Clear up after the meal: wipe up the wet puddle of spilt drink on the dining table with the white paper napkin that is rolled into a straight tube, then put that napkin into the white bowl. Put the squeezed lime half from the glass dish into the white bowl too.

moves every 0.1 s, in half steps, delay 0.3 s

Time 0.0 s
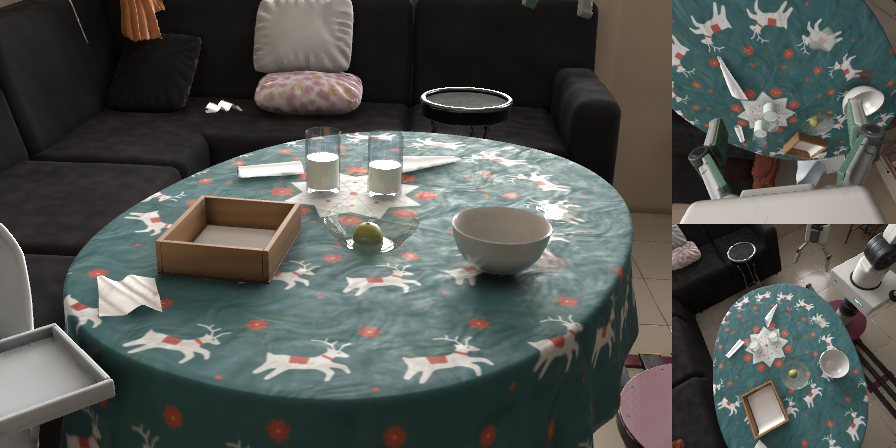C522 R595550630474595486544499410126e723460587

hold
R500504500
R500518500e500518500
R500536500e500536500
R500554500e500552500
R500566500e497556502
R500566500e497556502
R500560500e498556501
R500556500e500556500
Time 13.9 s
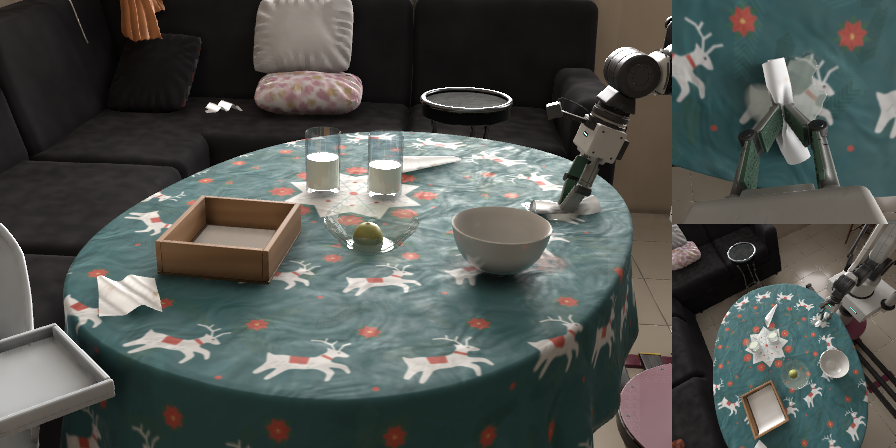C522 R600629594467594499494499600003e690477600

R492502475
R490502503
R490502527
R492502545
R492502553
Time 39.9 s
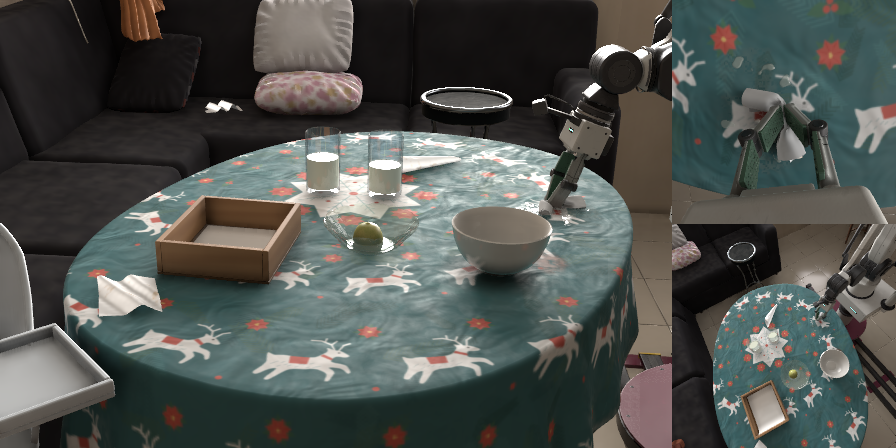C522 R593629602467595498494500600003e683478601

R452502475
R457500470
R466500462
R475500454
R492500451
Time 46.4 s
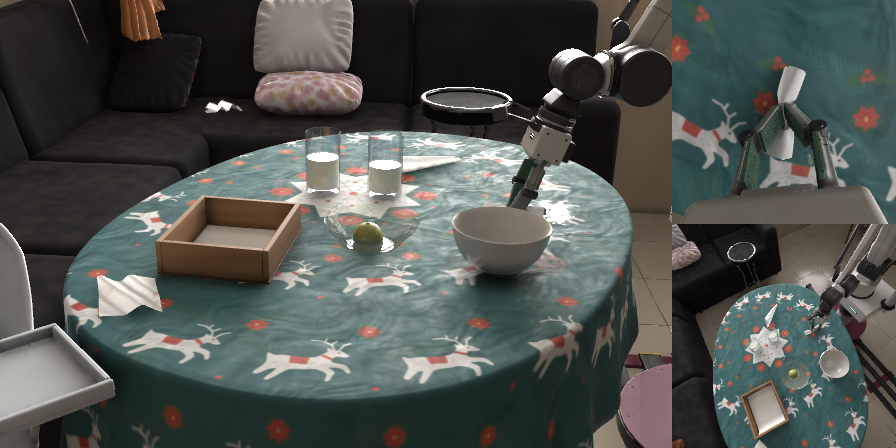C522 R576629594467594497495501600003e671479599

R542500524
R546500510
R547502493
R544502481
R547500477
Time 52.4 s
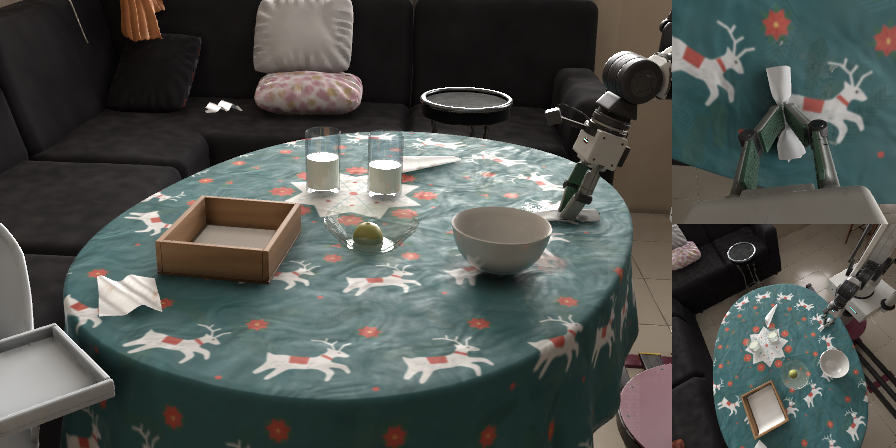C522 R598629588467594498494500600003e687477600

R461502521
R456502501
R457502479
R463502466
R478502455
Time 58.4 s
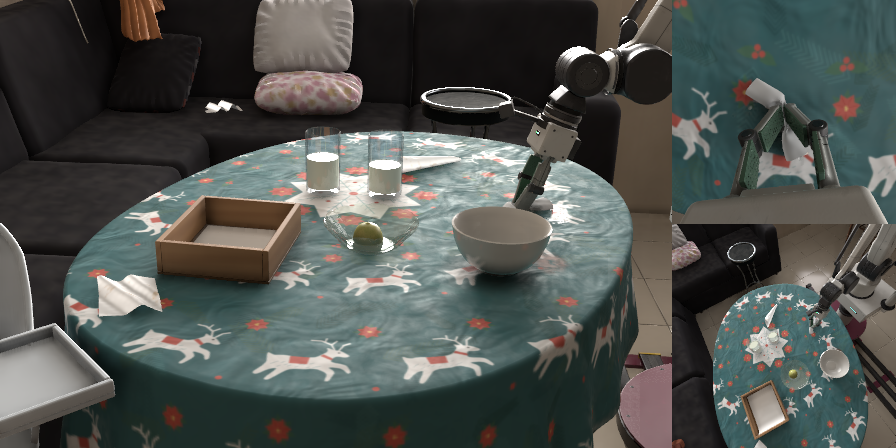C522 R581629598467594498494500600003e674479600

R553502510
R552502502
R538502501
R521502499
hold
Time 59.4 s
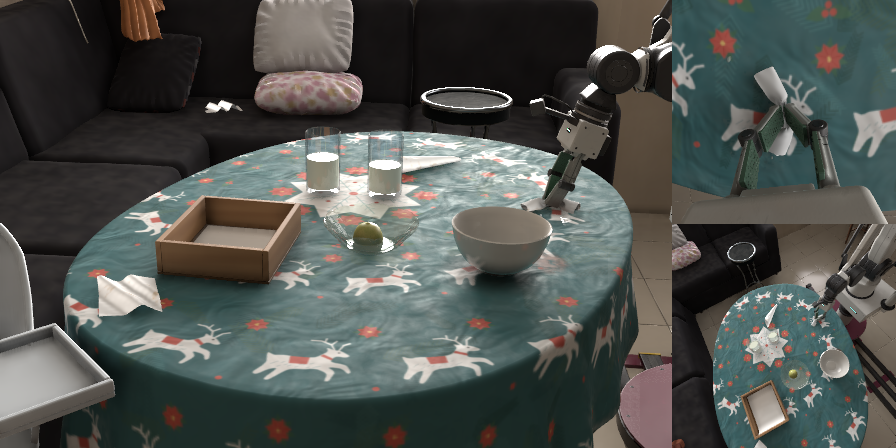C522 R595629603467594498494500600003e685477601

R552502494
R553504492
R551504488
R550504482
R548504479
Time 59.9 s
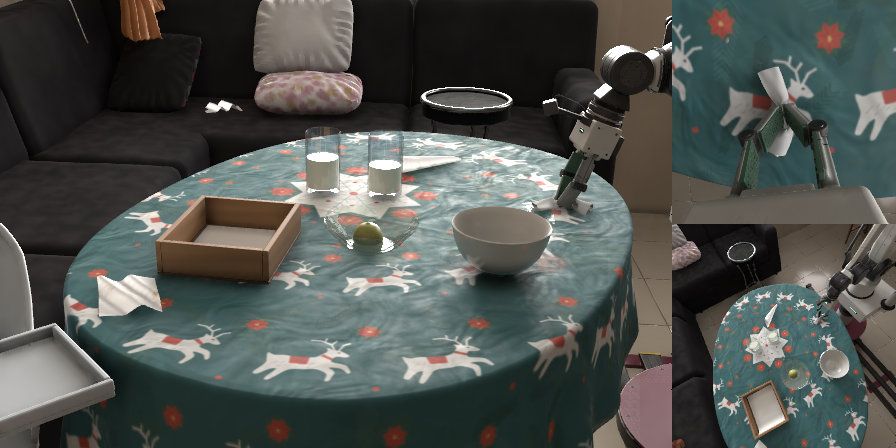C522 R602629602467594498495500600003e692477601

R531504477
R511504479
R484504484
R466504486
R454502481
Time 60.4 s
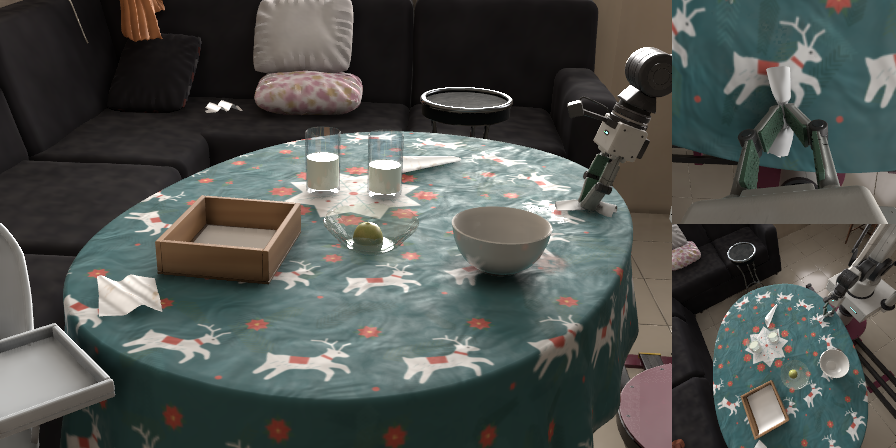C522 R611629598466594499495499600003e700477601

R451502473
R454502467
R458504465
R457504467
R455504471
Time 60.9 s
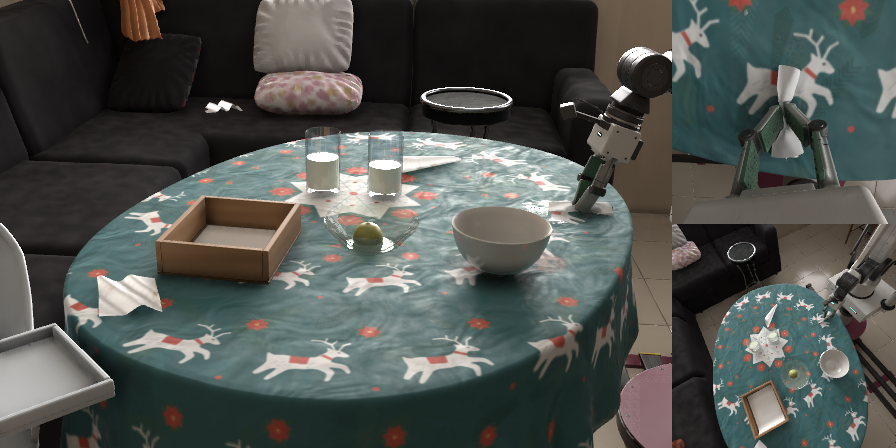C522 R605629595467595499495500600003e694477601

R450504479
R447504485
R447502492
R446504495
R444504501
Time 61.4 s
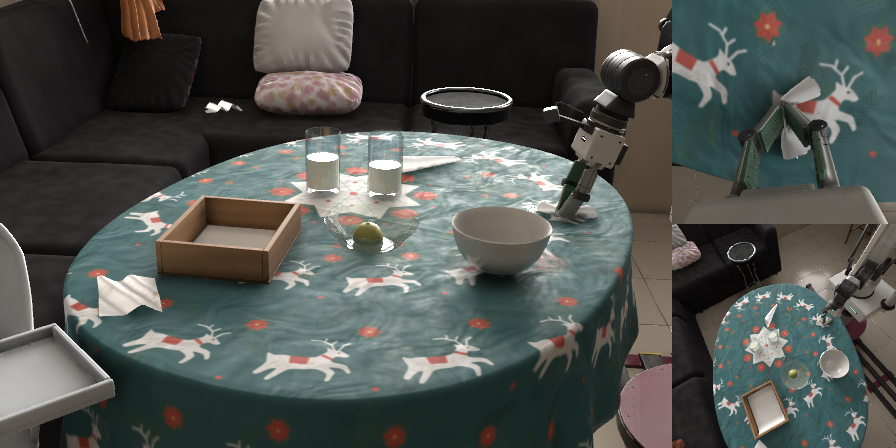C522 R596629589467595499495500600003e686477599

R444504503
R445504505
R445502505
R447502501
R445504498
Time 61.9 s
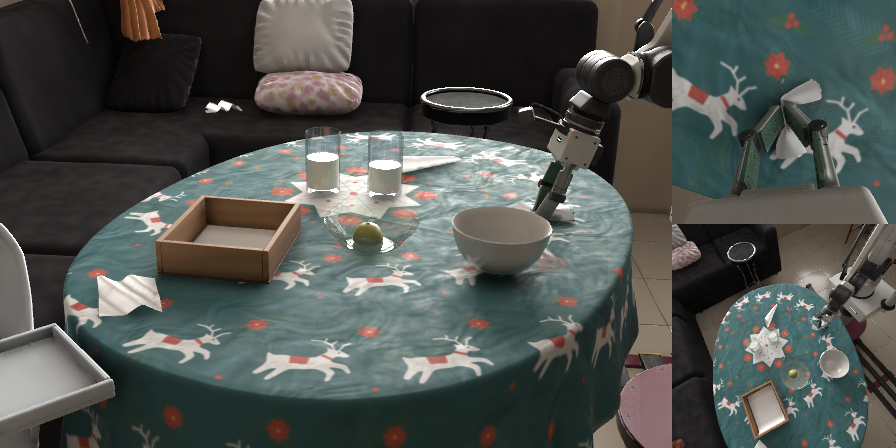C522 R584629588468595498495500600003e675479598

R448504491
R457504486
R482504485
R509502488
R533502489
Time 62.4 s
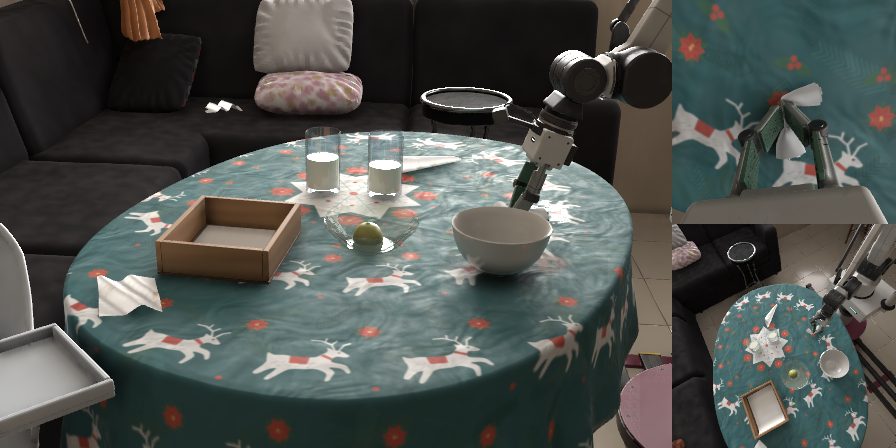C522 R575629588468595498495500600003e669480598

R547502488
R550502482
R548502476
R543502467
R537502461
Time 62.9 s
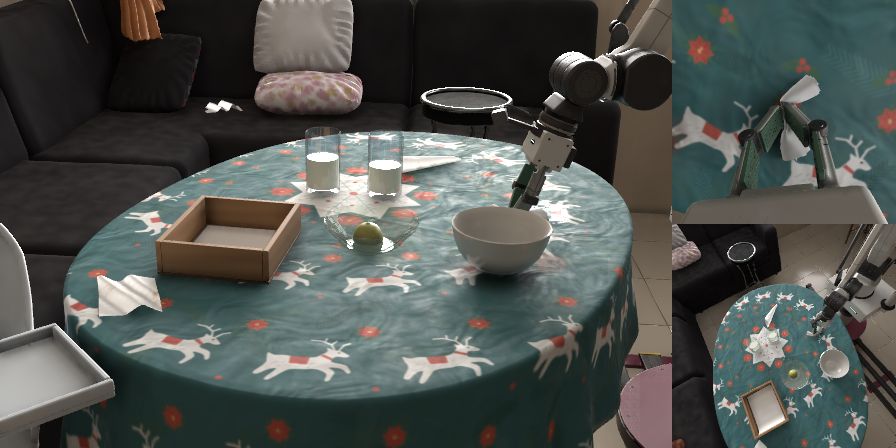C522 R577629585467594498495500600003e671479597

R532502460
R526502461
R517502474
R510502485
hold
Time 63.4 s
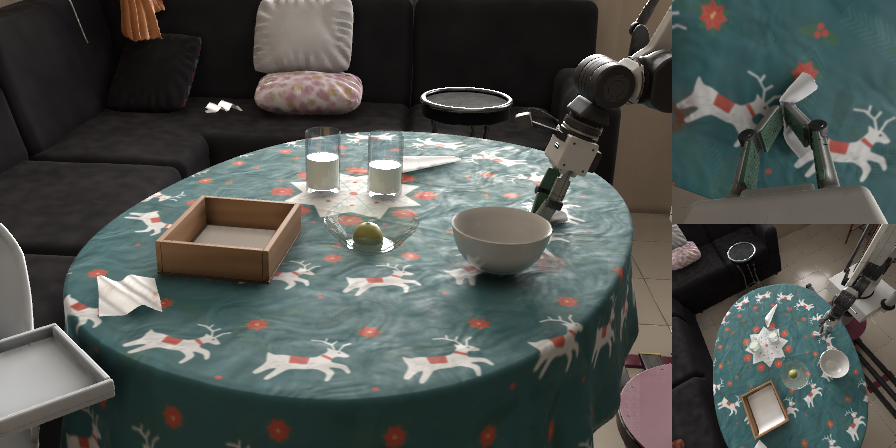C522 R584629579467594499495499600003e675479596

hold
hold
hold
R500480500499498498500
R500452500499494498500
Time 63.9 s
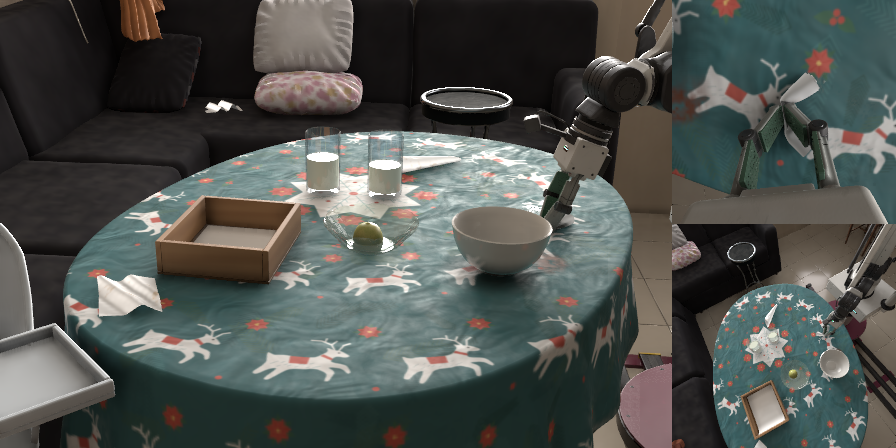C522 R586629576467594498495500600003e676479596

R500416500499490498500
R498392497500484500500
R490378487500480500500
R483374475499474498500
R468384454497466499500
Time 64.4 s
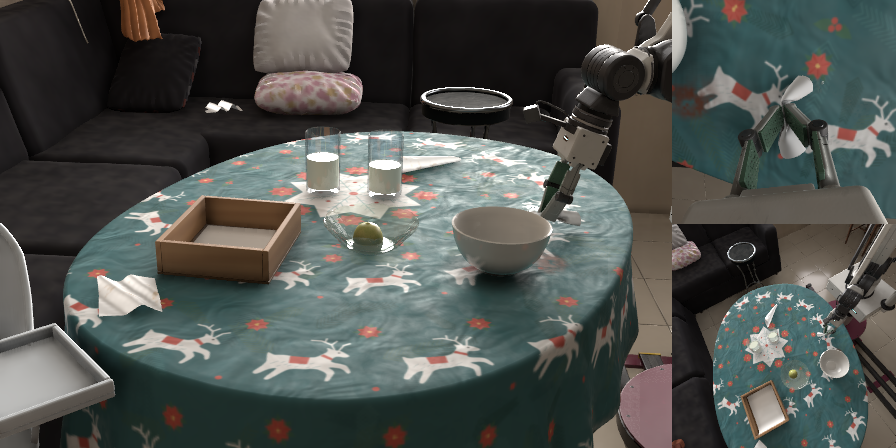C522 R586623576468595497492500600003e685477598

R454400434496460498500
R439424418497456499500
R430448407497452499500
R429472400496452500500
R428490399494452501500
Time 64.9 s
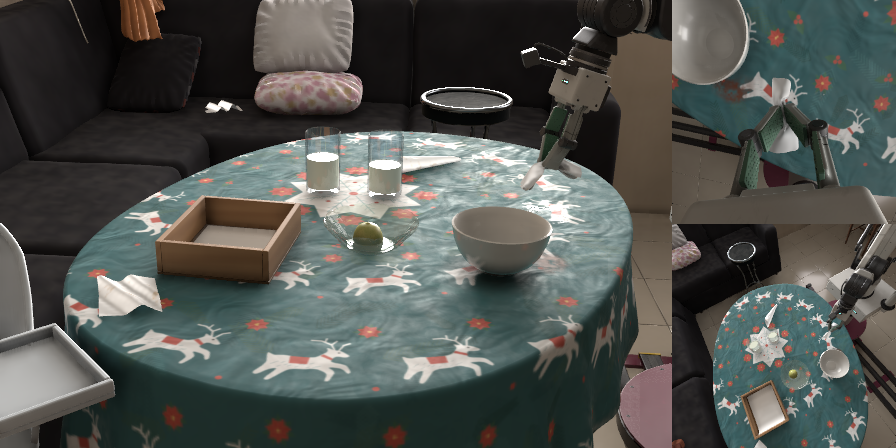C522 R581597568471595490470501595003e702477603

R429506400494454501500
R432514405494456501500
R445518423496464500500
R459514443496474500500
R478508467498484501500
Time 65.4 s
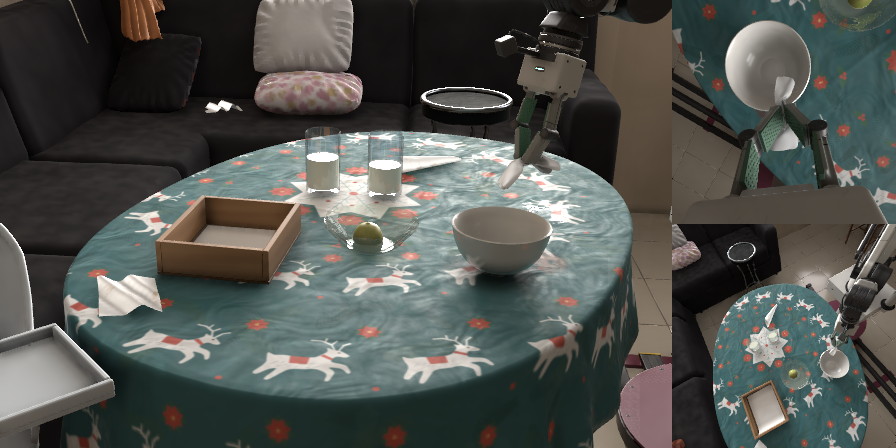C522 R567592549476595480443503582003e688477598

hold
hold
hold
hold
hold
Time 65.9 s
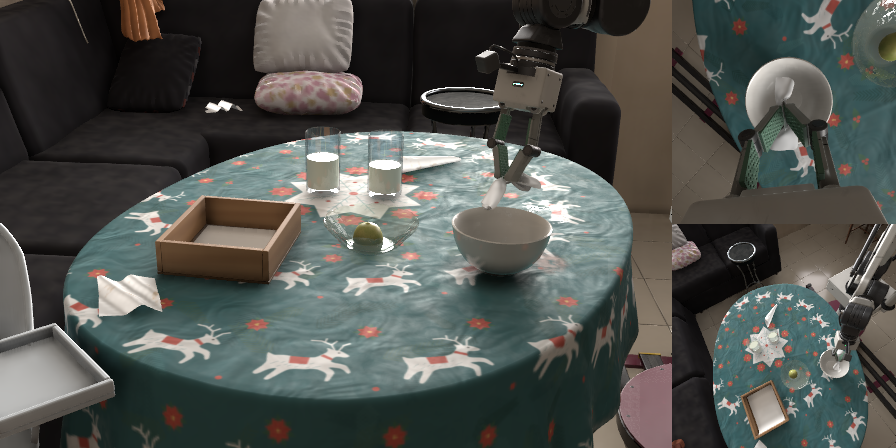C522 R559595538480594474429504570003e675479594

hold
hold
hold
hold
hold
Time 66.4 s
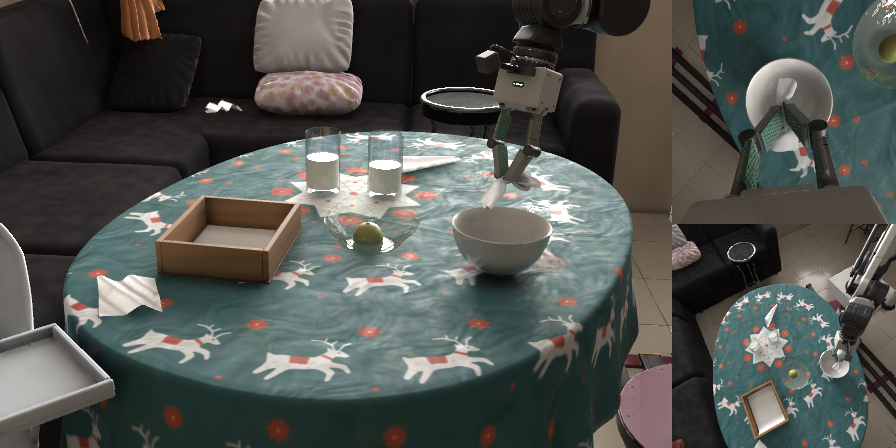C522 R559595538480594474429504570003e675479594

hold
R499520498
R499542498
R498564497
R499574498
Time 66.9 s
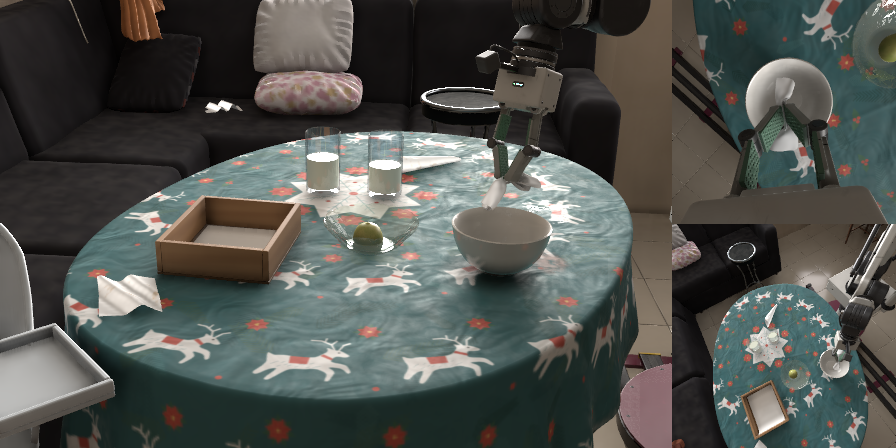C522 R559595538480594474429504570003e675479593

R499576498
R498576501
R500572500
R500568500
R500558500
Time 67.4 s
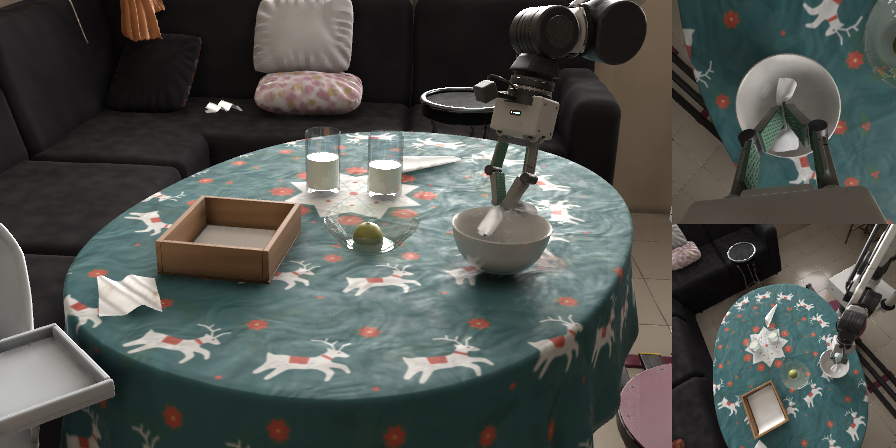C522 R559608537480594474429504570003e666481590

R500548500500500500540
R500532500500500500540
R500516500500500500539
hold
hold
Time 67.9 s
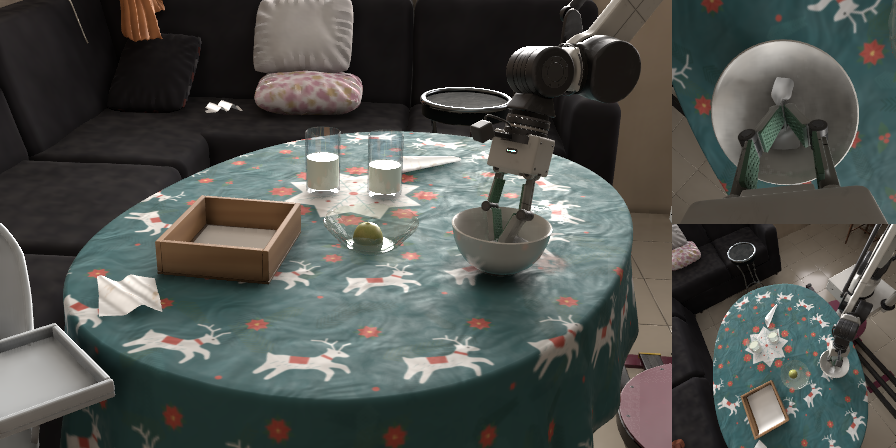C522 R559621537480594474429504570009e657484587

hold
hold
hold
R500476500500504500500
R498448501502506499500
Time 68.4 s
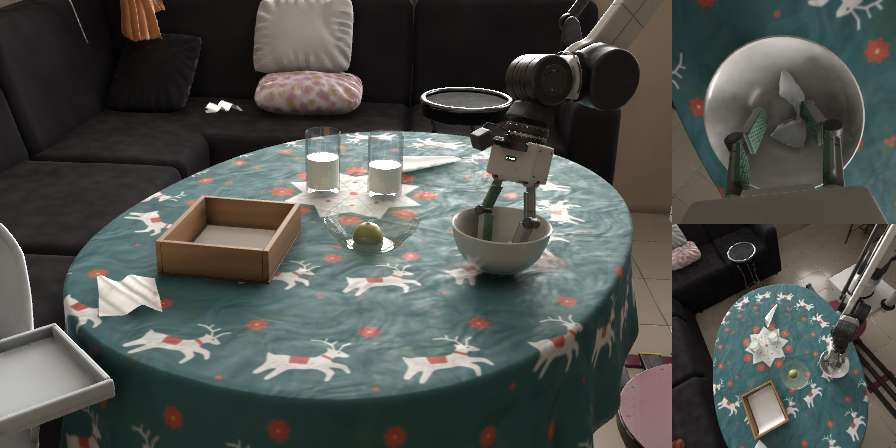C522 R559622537480594474429504570044e657484586

R490412506502512499500
R477394516503518501506
R448402533501528502500
R420426550501536502510
R395460565502540503500
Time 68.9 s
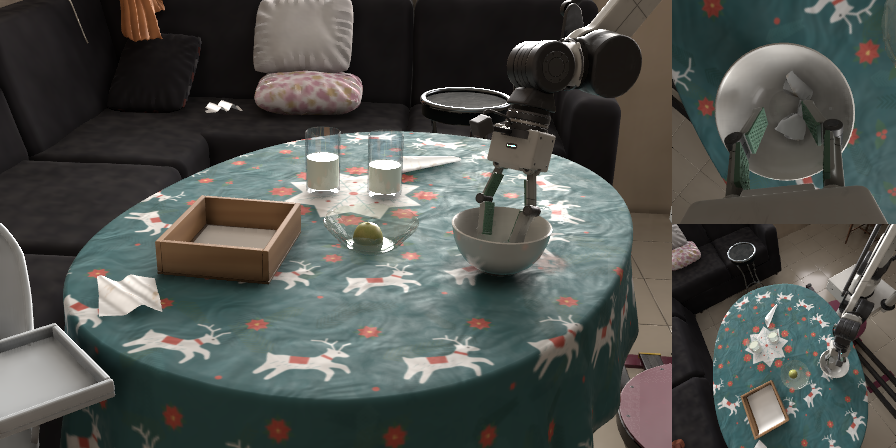C522 R558613538479595475432504573044e664482589

R383488572502542503503
R378508577503542505500
R380522576503542505500
R386534570503540505500
R397542561501538506500
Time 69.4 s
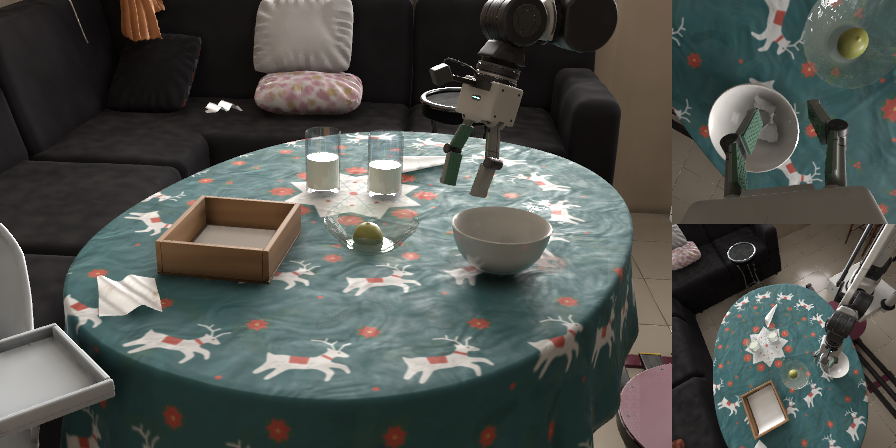C522 R543601548473595482450503586058e663482591

R421548543500528504500
R448546522500518504500
R475532508501510502500
R489518502
hold
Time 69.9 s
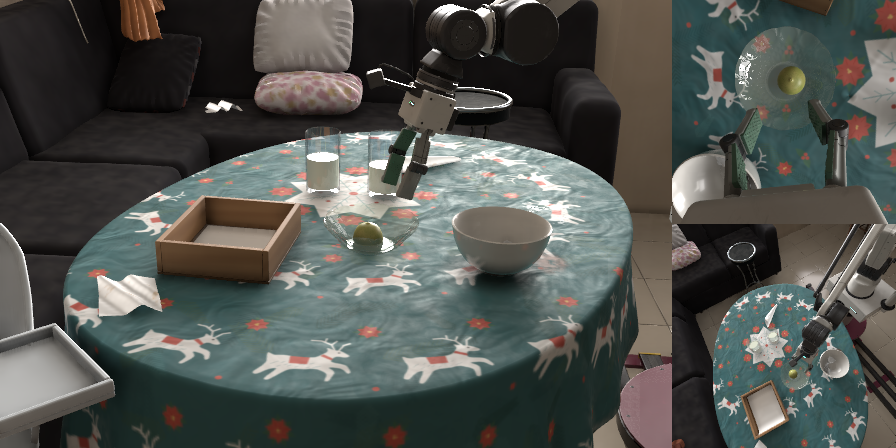C522 R519609562467594491476501597058e644490590

R500502500
hold
hold
R491516496
R481534492
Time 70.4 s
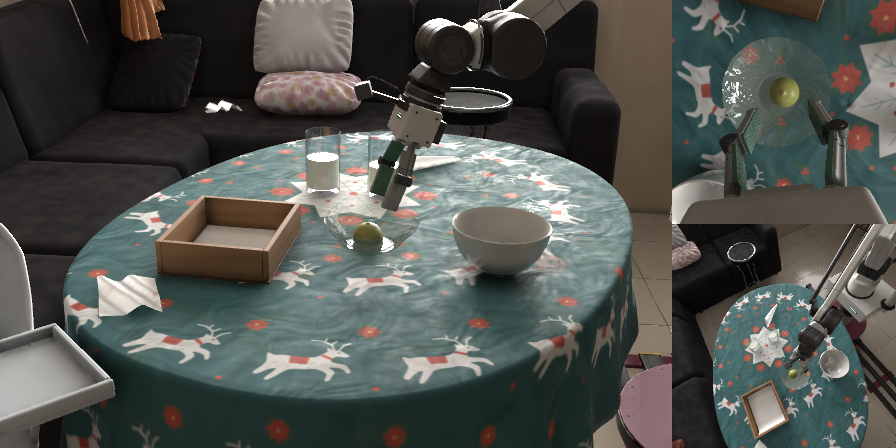C522 R517612562466594493479500598058e642491589

R473550490501498502500
R473554490501498502497
R478550490
R484544489500500500492
R491534489
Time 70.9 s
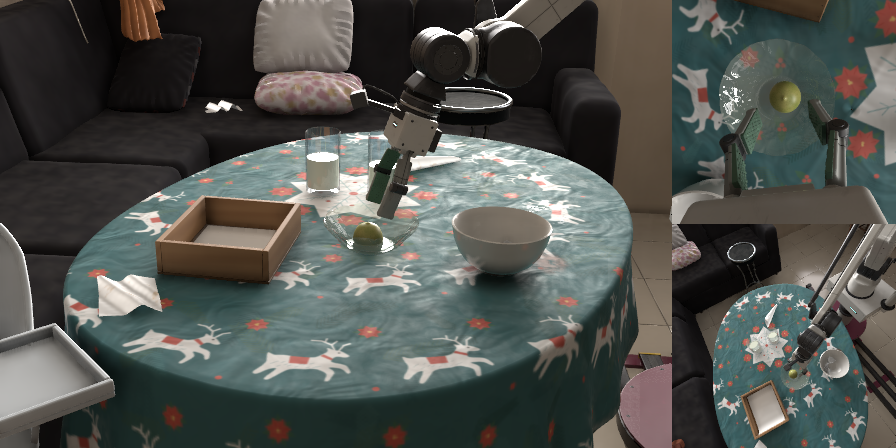C522 R514618561466594493479500598058e636494588

R498526492
hold
hold
R499502498
R499502498500500500488
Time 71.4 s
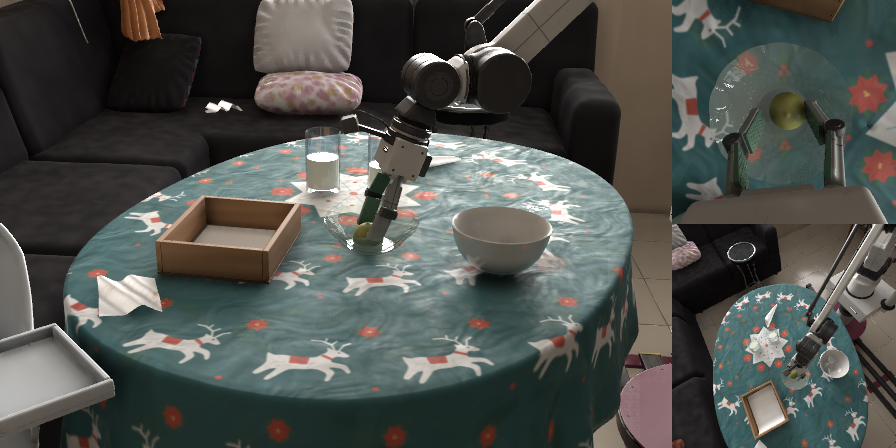C522 R511625559465594493479500598050e631497586

hold
hold
R500500500
hold
R500500500500500500492
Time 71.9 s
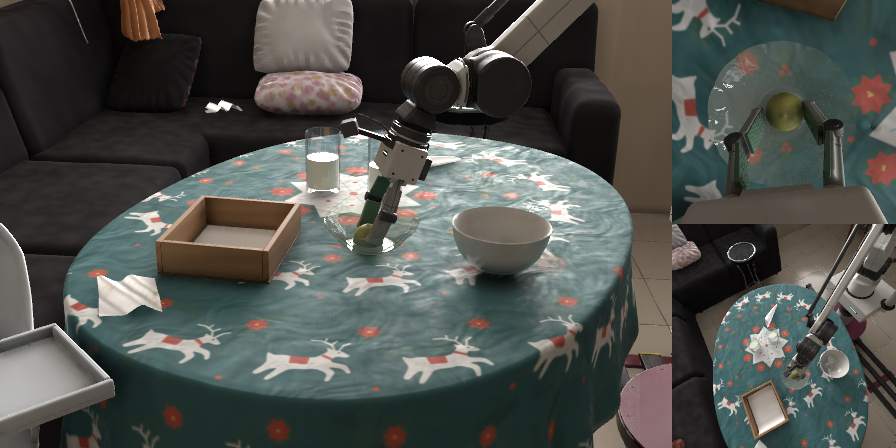C522 R511626559465594493479499598045e631498586

hold
R500500500500500500504
hold
hold
hold
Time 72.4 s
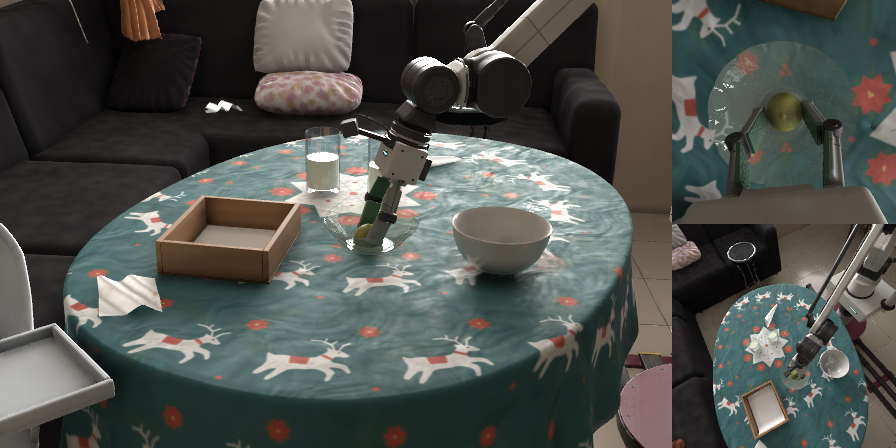C522 R511626559465594493479499598042e631498586

hold
hold
R500478500500498500500
R502452499500496500500
R510418497499492498500
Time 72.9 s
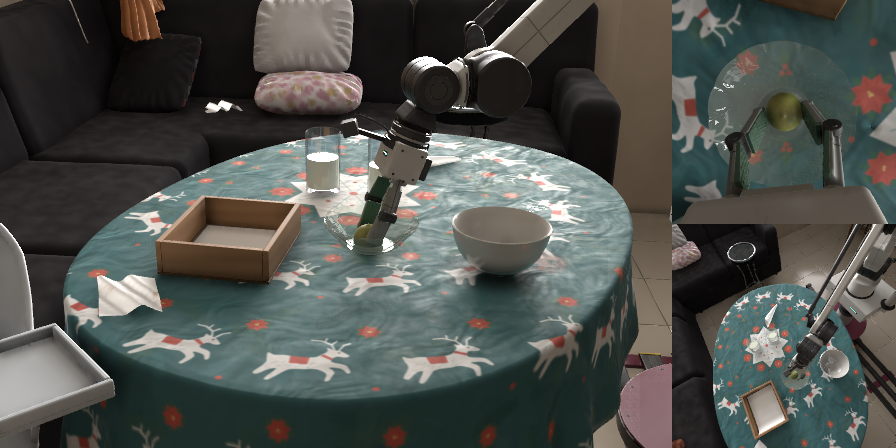C522 R511626559465594493479499598042e631498586

R521398492499486498500
R543392482499480498500
R566400470499474498500
R592424459498472497500
R609446452498470497500
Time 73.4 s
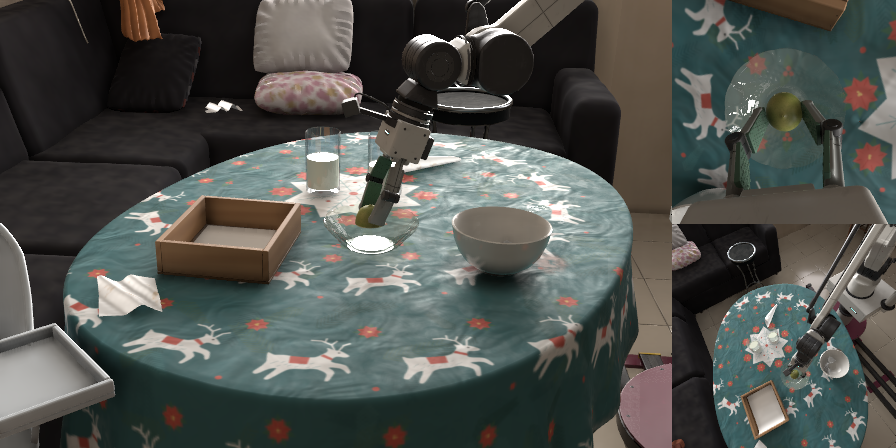C522 R513613558467594491473500596042e640492588

R618466448498468497500
R623476445498466497500
R623486445498466497500
R620498447498466497500
R607522453498470497500
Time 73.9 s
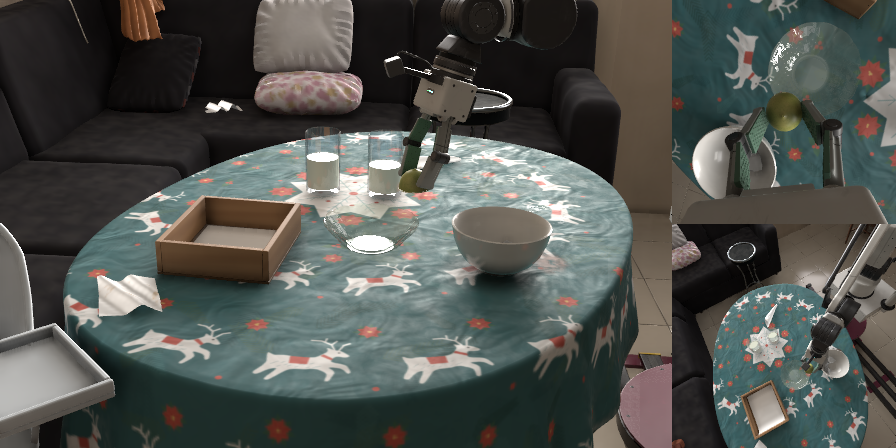C522 R533599549471594484454501589042e660483590

R590546460498472497500
R562568472498478497500
R540580481498482497500
R518584491499486498500
R510582497499490498500
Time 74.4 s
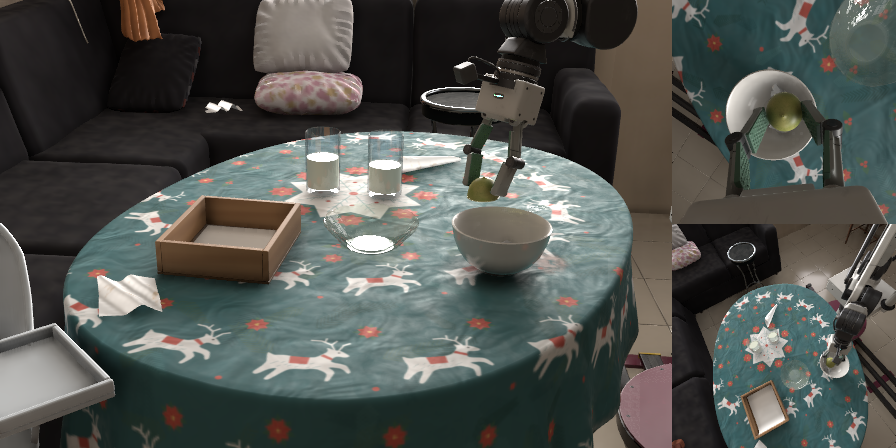C522 R556602539476594477436503577042e669480591

R504572500
R502558499500496500500
R500536500
R500518500
hold
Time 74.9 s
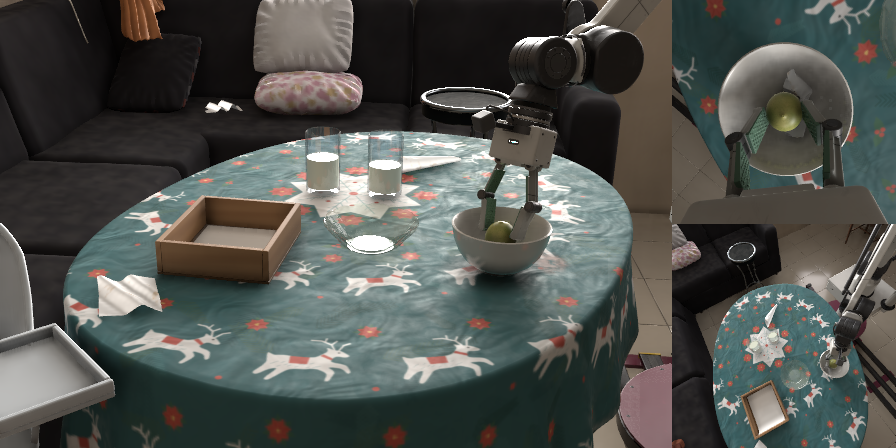C522 R559619538479594474430504571042e659484587

hold
hold
R500500500500500500513
hold
hold
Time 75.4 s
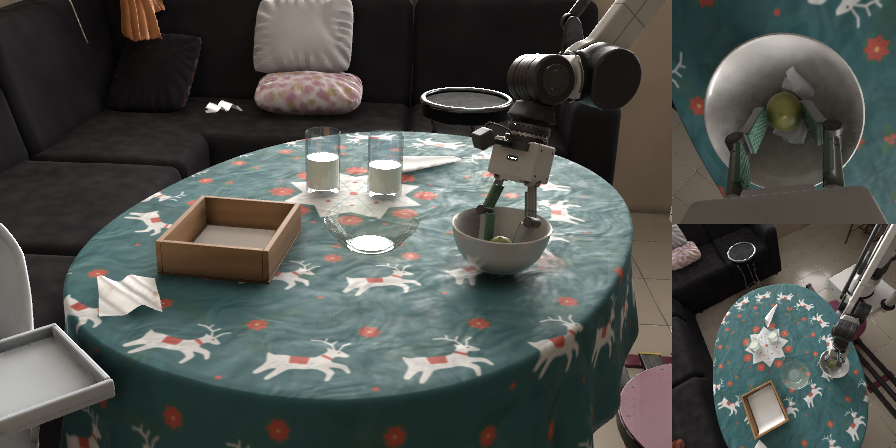C522 R559622538479594474429504570042e657484587

hold
R500496500
R501478502
R502452503
R503418505
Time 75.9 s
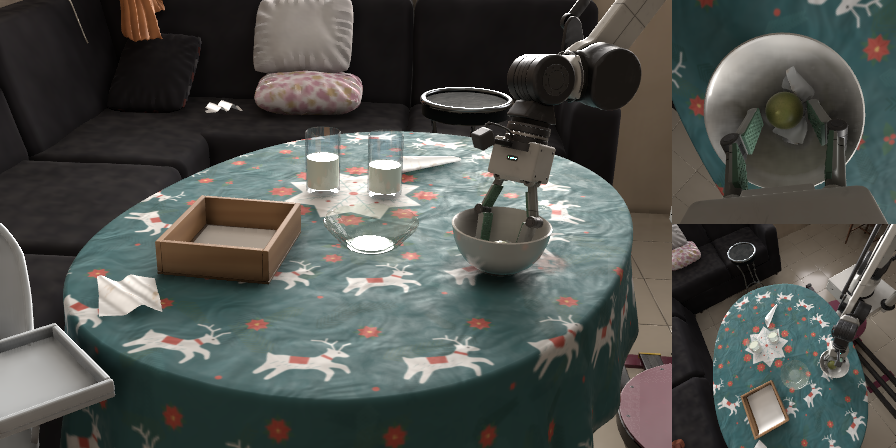C522 R559622538479594474429504570056e657484587

R504394507500500500509
R507376508
R509370511500500500516
R511372514
R511380514500500500509
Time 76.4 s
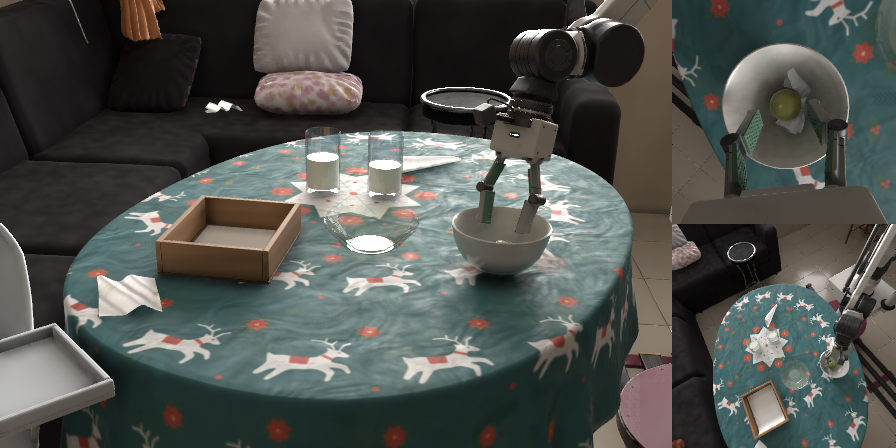C522 R560609539480594474429504570064e669480591

R510402513
R508428509
R505458504
hold
R500494500
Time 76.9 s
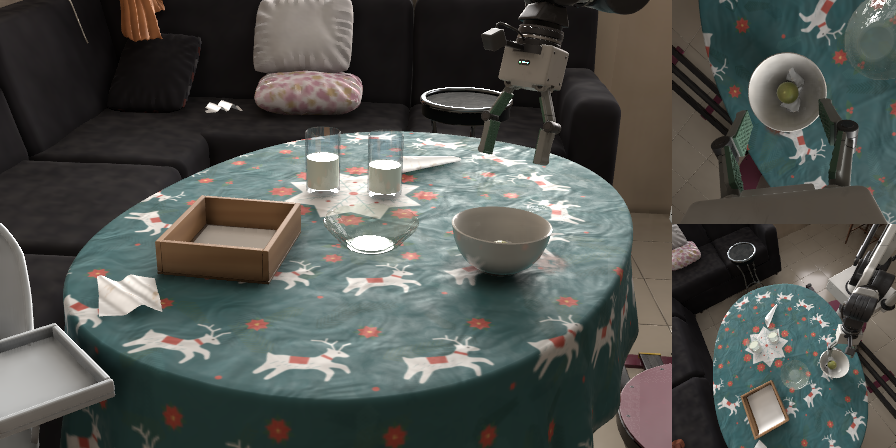C522 R562584541480595475429504570080e684477597

hold
hold
hold
hold
hold
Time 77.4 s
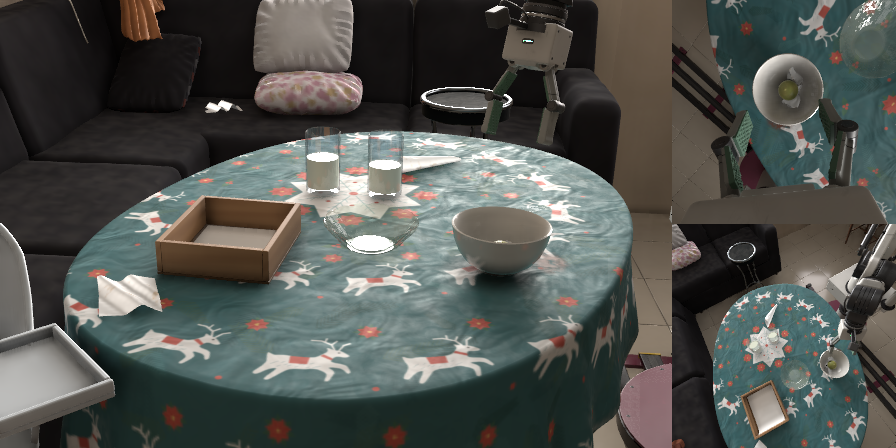C522 R562581542480595474429504570080e686477598

hold
hold
hold
hold
hold
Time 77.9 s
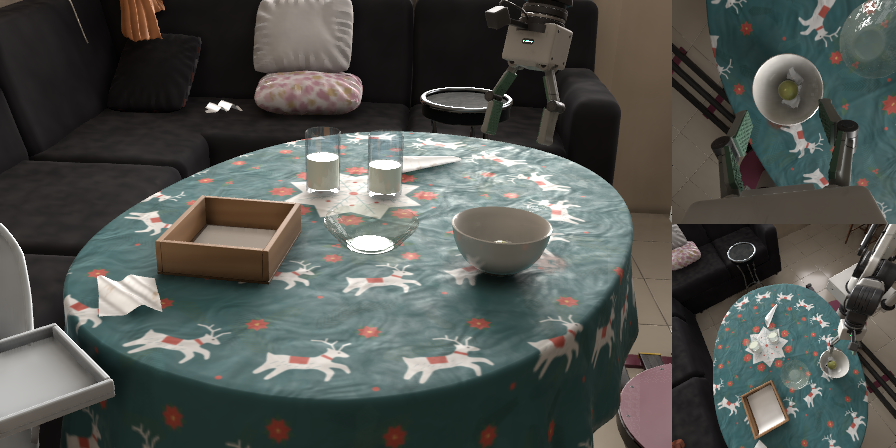C522 R562581542480595474429504570080e686477598

hold
hold
hold
hold
hold
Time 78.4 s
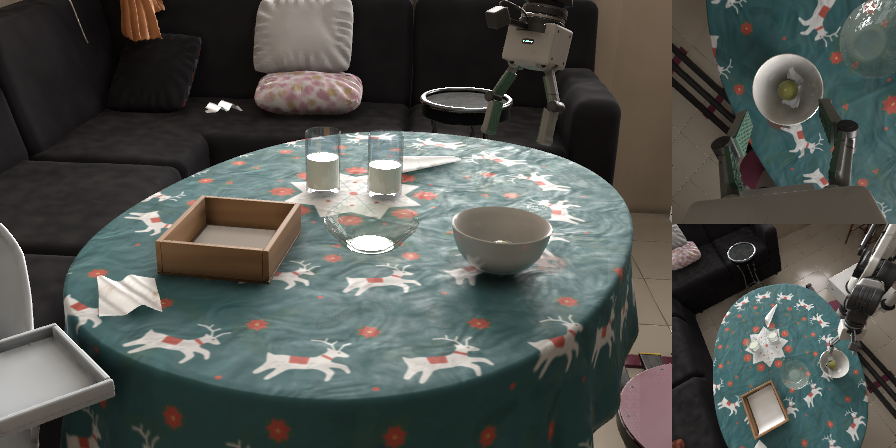C522 R562581542480595474429504570080e686477598

hold
hold
hold
hold
hold
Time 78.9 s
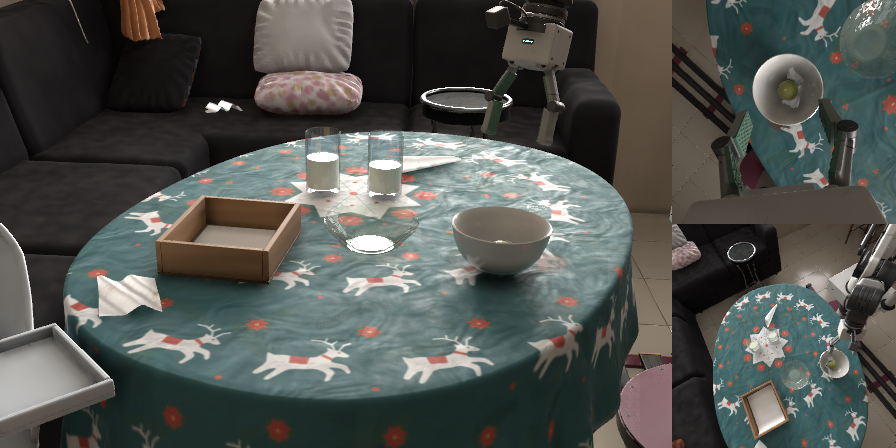C522 R562581542480595474429504570080e686477598

done
